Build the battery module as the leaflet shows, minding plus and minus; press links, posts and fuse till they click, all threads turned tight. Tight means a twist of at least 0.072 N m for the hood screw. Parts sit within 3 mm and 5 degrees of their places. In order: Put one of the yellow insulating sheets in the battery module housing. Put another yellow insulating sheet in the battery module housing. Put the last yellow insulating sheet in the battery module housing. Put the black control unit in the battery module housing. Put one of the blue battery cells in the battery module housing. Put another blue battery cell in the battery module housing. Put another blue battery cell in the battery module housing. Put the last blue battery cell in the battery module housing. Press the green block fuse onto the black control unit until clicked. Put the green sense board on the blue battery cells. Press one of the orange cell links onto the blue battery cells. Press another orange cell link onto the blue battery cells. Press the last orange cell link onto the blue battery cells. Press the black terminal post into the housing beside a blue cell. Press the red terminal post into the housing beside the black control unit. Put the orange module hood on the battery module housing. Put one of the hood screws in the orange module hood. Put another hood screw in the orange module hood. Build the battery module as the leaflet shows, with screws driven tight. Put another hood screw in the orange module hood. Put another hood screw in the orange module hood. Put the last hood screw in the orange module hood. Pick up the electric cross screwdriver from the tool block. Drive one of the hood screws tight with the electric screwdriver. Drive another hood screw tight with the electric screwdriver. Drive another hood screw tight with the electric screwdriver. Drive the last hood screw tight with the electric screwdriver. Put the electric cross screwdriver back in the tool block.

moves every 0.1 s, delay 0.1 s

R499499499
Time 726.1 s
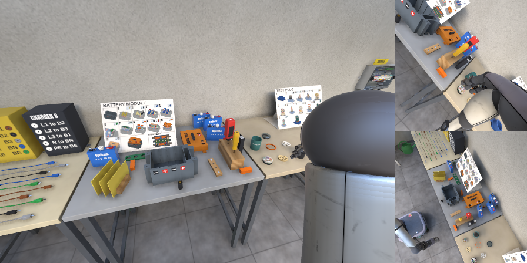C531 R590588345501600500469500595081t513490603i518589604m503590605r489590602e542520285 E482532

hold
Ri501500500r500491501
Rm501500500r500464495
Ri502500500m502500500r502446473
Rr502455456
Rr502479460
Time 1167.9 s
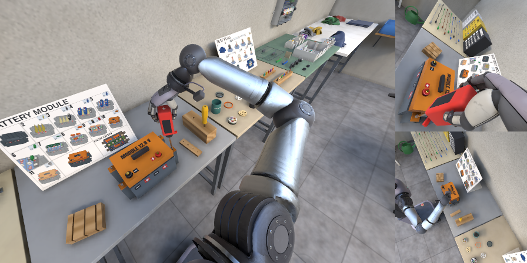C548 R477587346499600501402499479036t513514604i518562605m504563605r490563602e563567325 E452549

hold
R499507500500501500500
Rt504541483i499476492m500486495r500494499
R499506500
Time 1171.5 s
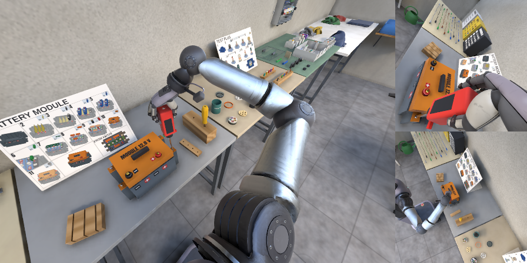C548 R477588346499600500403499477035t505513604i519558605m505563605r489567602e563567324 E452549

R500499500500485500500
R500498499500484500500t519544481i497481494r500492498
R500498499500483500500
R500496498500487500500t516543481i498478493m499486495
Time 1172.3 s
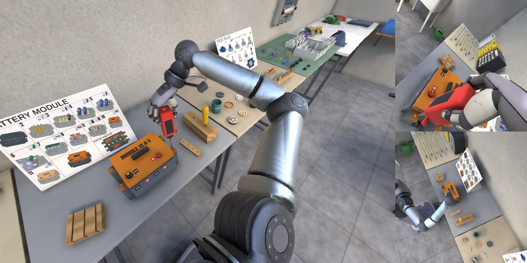C548 R477587346500600500414500448036t518514604i519562606m503562605r488562601e558564326 E452549

R500487497500501501500
R500486497t500541483m501487496r502495500
R500487497
hold
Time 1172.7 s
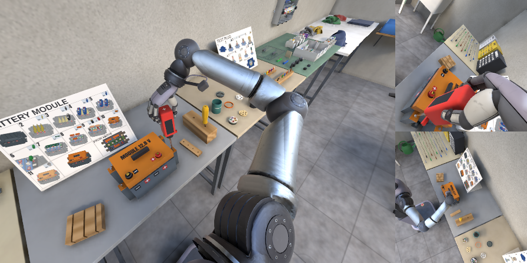C548 R477587345499600499415499447036t516514605i517562606m503562605r489562602e558563326 E452549

hold
Rr500494499
hold
hold
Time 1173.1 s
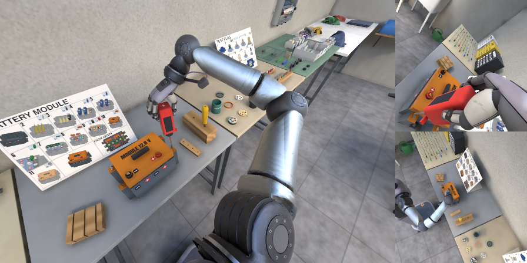C548 R477584346499600500414499448035t516514605i516562606m503562605r489561602e558563327 E452549

hold
R500499497
hold
hold
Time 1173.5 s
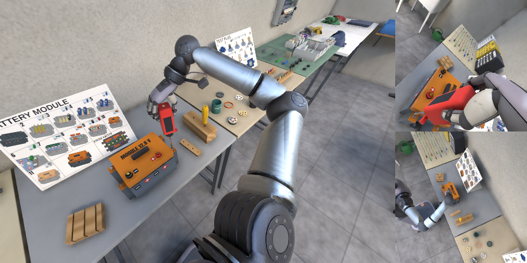C548 R477584346499600500414499449035t517514605i516562606m503562605r489560602e558563327 E452549

hold
R498486500501503500500t500541483
R496474501501507500500
R491471506501519499500
R486479511501531499500
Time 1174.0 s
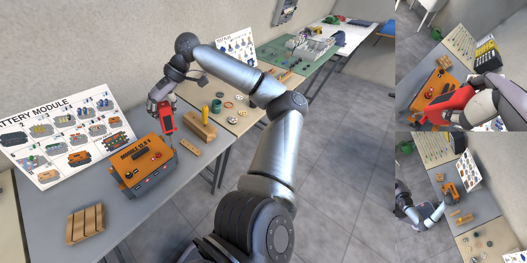C548 R477581346499600500413499451035t517514605i516562606m503562605r489561602e557562327 E452549

R482489516501540498500
R480495518501544499500
R479497518502545499500
R479498517502545500500
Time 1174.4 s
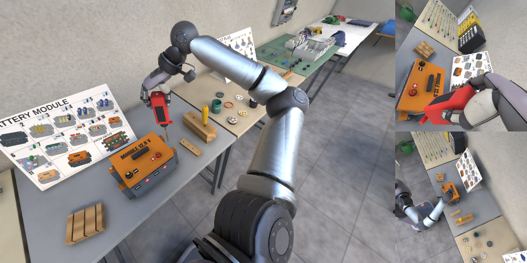C548 R473577350501600501401501483035t517514605i516562606m503562605r489561602e556559327 E452549

R479497517503545500500
R479499517503545500500e483487504
R480503517503544500500t499541483
R481510516503541500500
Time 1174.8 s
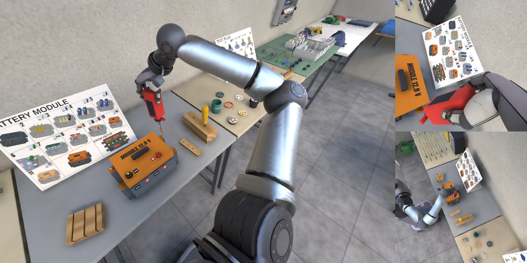C548 R465576358503600503409502541035t517514605i516562606m503562605r489561602e553555327 E452549

R487518511502529500500
R493523506501517500500
R498518501
hold
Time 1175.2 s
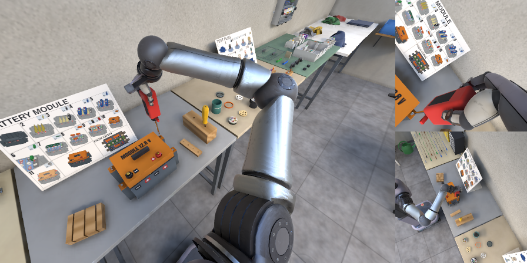C548 R461581362504600504429501570035t516514605i516562606m503562605r489561602e548552329 E452549

R500502498
hold
hold
hold
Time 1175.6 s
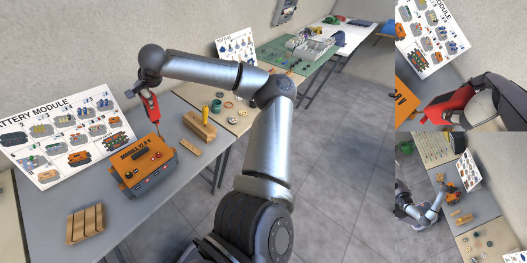C548 R460585363504600504431500573035t516514605i516562606m503562605r489561602e547553329 E452549

hold
hold
R500497499
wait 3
R499499499
R498500499
R499502499
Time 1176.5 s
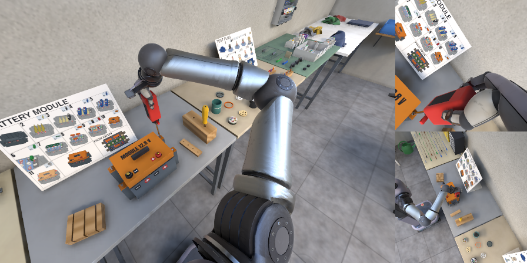C548 R460584363504600503431500573035t516514605i516562606m503562605r489561602e547553329 E452549

R499502499
R500502499
R500502499
hold
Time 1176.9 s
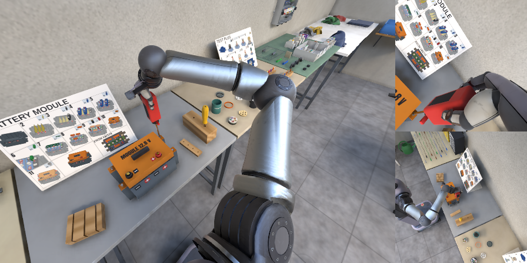C548 R460586363504600503431501573035t516514605i516562606m503562605r489561602e547553329 E452549

hold
hold
hold
hold
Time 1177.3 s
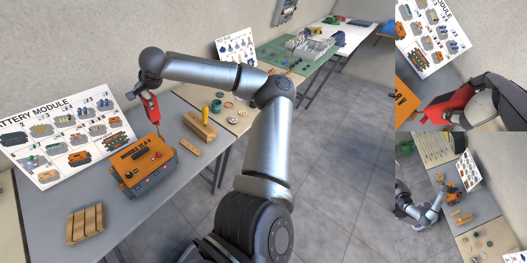C548 R460586363504600503431500573035t516514605i516562606m503562605r489561602e547553329 E452549

R499502499500501500500
R499505499
R499507499t499541483r501494498
hold
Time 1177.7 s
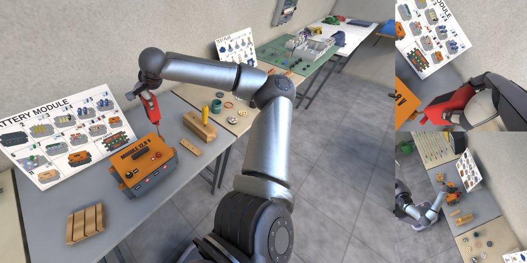C548 R460586363504600504432500573035t516514605i516562606m503562605r489561602e547553330 E452549

R499507501
R499508501500501499500
hold
hold
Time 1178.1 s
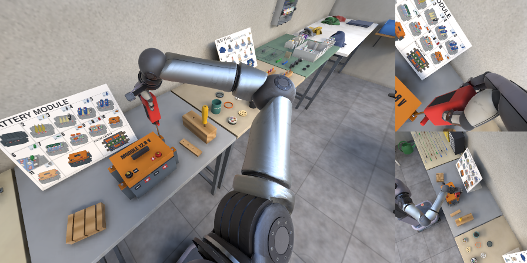C548 R459587364504600504432500574035t515514604i516562606m503562605r489561602e547553330 E452549

R500508501
Ri501476492r501495499
R500508501500501499500
hold
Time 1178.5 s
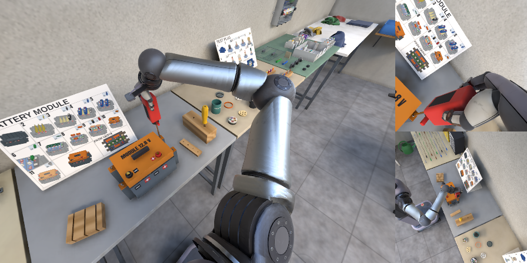C548 R459587364504600504432500574035t515514604i517562606m503562605r489561602e547553330 E452549

hold
R499507500499501499500
hold
R500508501t504542483i499478493
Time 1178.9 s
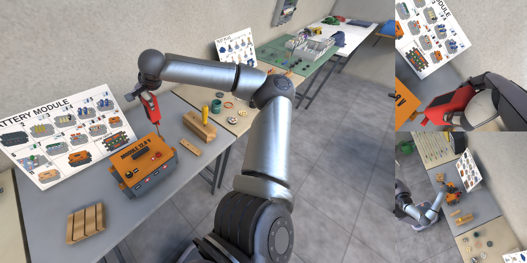C548 R459587364504600504433500574036t513514604i519561606m504562605r489563602e547553330 E452549

hold
R500508500500501500500
hold
hold
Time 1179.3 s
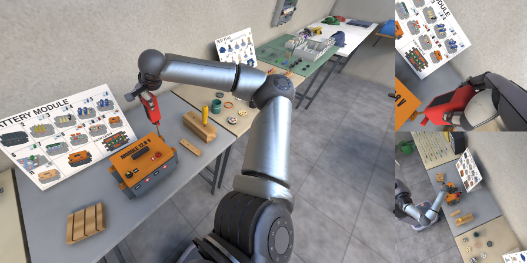C548 R459587364504600504434499575036t513514604i519562606m504562605r489563602e547553330 E452549

Rt505542483
R500508501499501499500
hold
hold
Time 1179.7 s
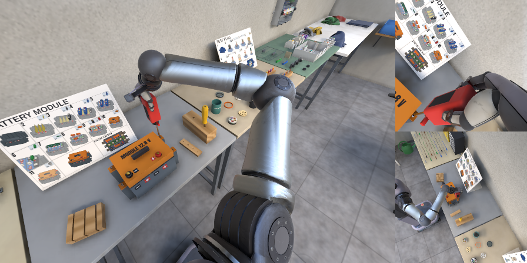C548 R459587364503600504434499575036t515514604i519562606m504562605r489562602e547553330 E452549

R499508501500501499500
hold
R499508500
R500508500i498477492m500488496
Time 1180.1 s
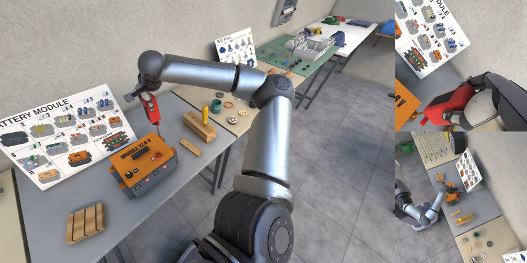C548 R459587364504600504435499576036t516514604i519562606m504562605r489562602e547553330 E452549

R500508500499501499500
R500508501
hold
R500508501500501499500
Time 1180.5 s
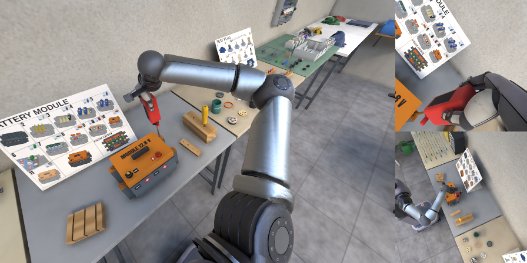C548 R459588364504600504435500576035t516514604i519562605m503562605r489561602e546553330 E452549

hold
R500508501t506542482r500494499
hold
Rt512543482i498479493r500493499
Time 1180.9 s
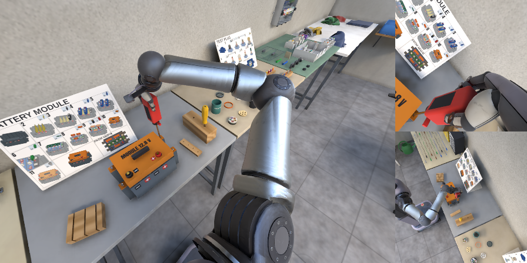C548 R459588364504600504435500576036t510513604i519561605m504563605r490565602e547553330 E452549

R498500501500500500500t515543482i498481494
R498499501t519544482i497483495
Rt521544481
hold
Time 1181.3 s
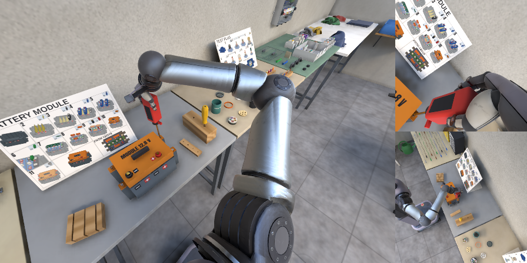C548 R459588363504600504433499575036t505513604i519559605m505563605r489566602e547553330 E452549

R499500500t521545480i498482494m498486496r500492498
R499500500500502500500
R499500500500498500500
R500499499500492500500
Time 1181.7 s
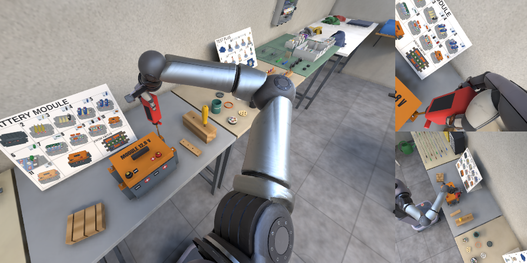C548 R459588363504600504433499574036t506513604i519559605m504563605r489566602e547553329 E452549

R500499499500488500500
R500498498501486500500
R499498498501486500500t517544480i498479493
R499498498501486500500
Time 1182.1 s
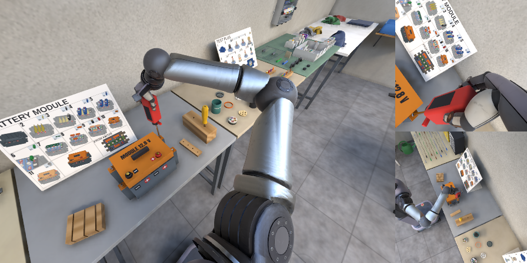C548 R460588363503600504422500563036t513513604i519561605m503563605r488565602e548554329 E452549

R499497497500486500500
R499497497501486500500t512543481i498477492m500487496r500494499
R499495497501490500500
R499493498501494500500
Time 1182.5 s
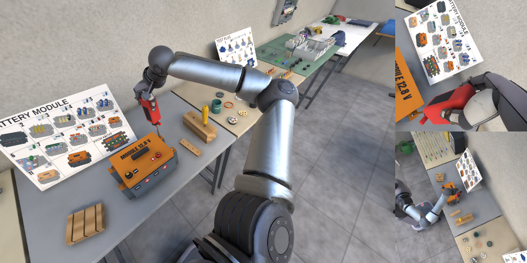C548 R460588363503600505412500547035t520514604i518562605m503562605r488561601e550556329 E452549

R499491498500498501500t506541482i499475492r501496499
R499489498500499501500
R500487497
R500486497t503541482r501496499
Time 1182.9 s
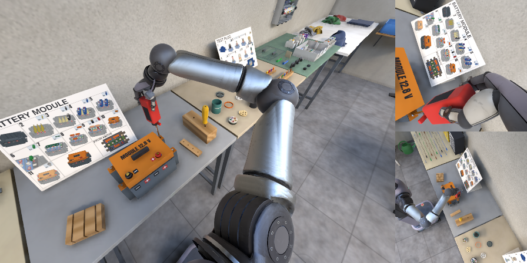C548 R460587363503600504410501543035t522515604i519563606m502561605r488560601e550556328 E452549

R500486496t496540483m501488496
R500486496
hold
hold
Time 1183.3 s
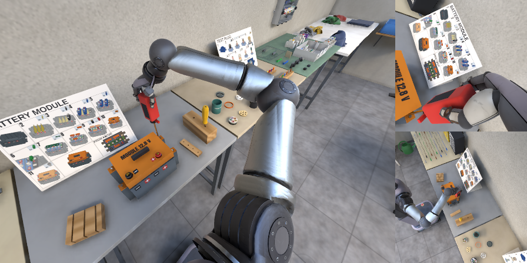C548 R460584362501600505410499543035t521515604i518563606m503561605r489560601e550555329 E452549

hold
hold
hold
hold
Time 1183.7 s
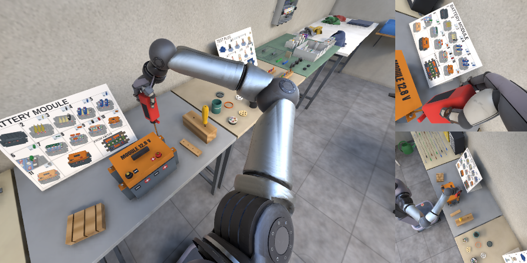C548 R460584363502600505410500544035t521515604i518563606m503561605r489560601e550555329 E452549

R500499497
hold
hold
hold
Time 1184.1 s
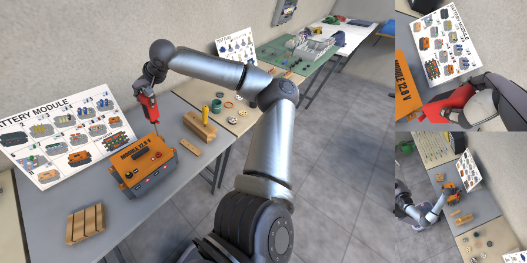C548 R460584363502600505410500544035t521515604i518563606m503561605r489560601e550555329 E452549

hold
R500487498
R499476497
R494472493501501500500
R488477487501503500500
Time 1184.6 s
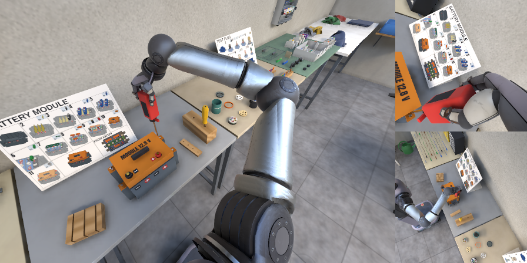C548 R460580362502600505410500544035t521515604i518563606m503561605r489560601e549554329 E452549

R476487475501506499500
R465493464501510499500e474482501
R453497453501513499500
R445498446501515500500
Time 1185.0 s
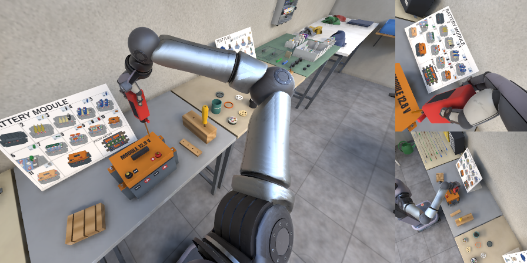C548 R451576354503600506414500551035t521515604i518563606m503561605r489560601e544548328 E452549

R440499442501516500500
R440499441501516500500e435467485
R447499446501515500500e438473482
R455500454501512500500e445481481
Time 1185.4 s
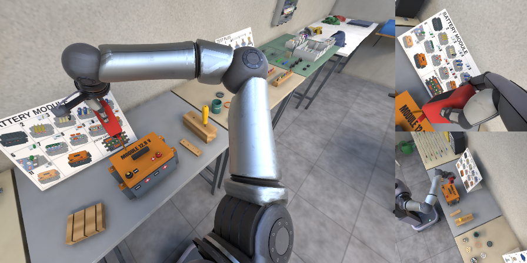C548 R434576338505600506423500564035t521515604i518563606m503561605r489560601e526537326 E452549

R469505468501509500500
R481512479
R491519489500503500500
R497522495
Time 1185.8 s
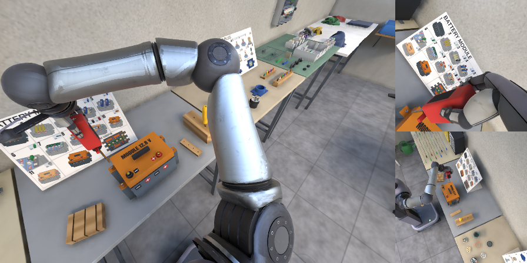C548 R421579326506600507431499572035t521515604i518563606m503561605r489560601e511532321 E452549

R499516498
R500508498
Rt499540483r501496500
hold
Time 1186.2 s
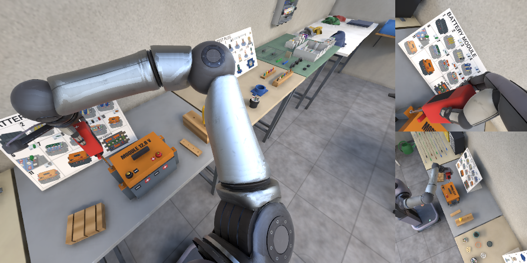C548 R421584325506600506432499573035t521515604i518563606m503561605r489560601e509533321 E452549

hold
Rr501495499
hold
R500497499
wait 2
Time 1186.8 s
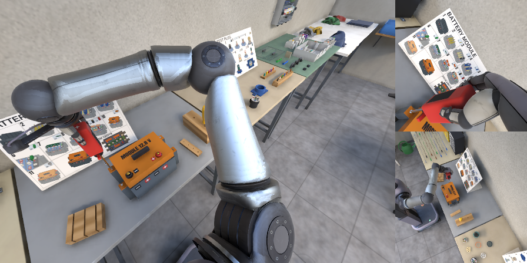C548 R421584325506600506432499573035t521515604i518563606m503561605r489560602e509534321 E452549

R500498499
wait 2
R501499499
R502500499
R503500500
R503501500
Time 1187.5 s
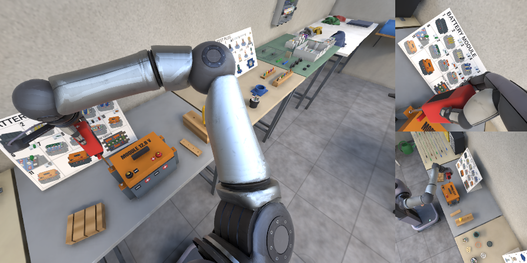C548 R421584326506600506432499573035t521515604i518563606m503561605r489560602e509534321 E452549

R502501499
R501502498
R500502498
R500502498
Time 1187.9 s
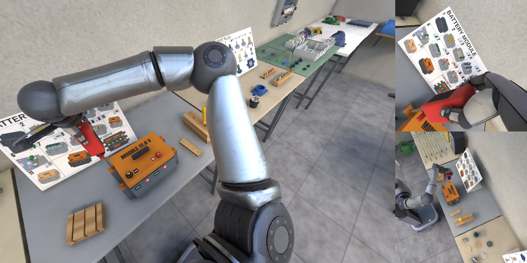C548 R421585326506600506432499573035t521515604i518563606m503561605r489560602e510534322 E452549

R500502498
hold
hold
hold
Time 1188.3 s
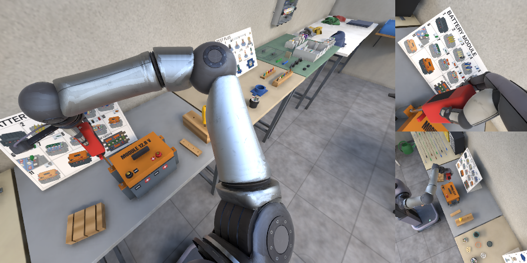C548 R421586326505600506432499573035t521515604i518563606m503561605r489560602e509534322 E452549

R499505500
R499506500
R499507500
R500507500500501499500
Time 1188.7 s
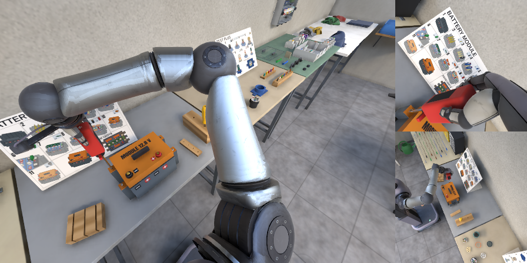C548 R421586326505600506432499573035t521515604i518563606m503561605r489560602e509534322 E452549

R499507501
hold
R499508500500501499500t500540483i499475492r500495499
R500508500
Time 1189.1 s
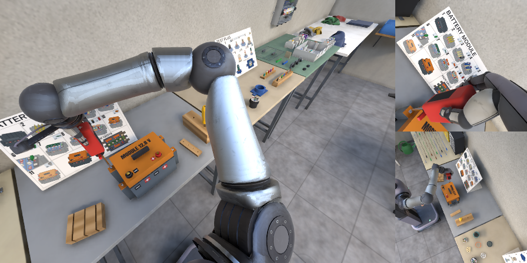C548 R421586327505600507432498573035t521515604i518563606m503561605r489560602e509534322 E452549

hold
R500507500500501499500
R500508501
hold
